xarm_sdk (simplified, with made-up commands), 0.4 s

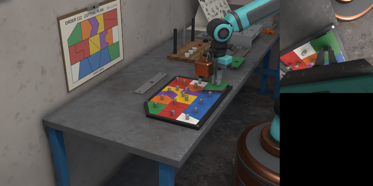R 393 198 825, 0 0 -100, -92 40 0, 13. Base. Camera 187 1612 1465, 33 -84 -44, -94 -35 -4
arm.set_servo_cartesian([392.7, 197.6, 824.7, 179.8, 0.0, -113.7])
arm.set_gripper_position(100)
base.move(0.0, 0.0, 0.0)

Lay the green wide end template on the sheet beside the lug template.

arm.set_servo_cartesian([394.5, 198.1, 808.9, 179.8, 0.0, -113.7])
arm.set_gripper_position(0)
base.move(-0.1, 0.0, 0.0)
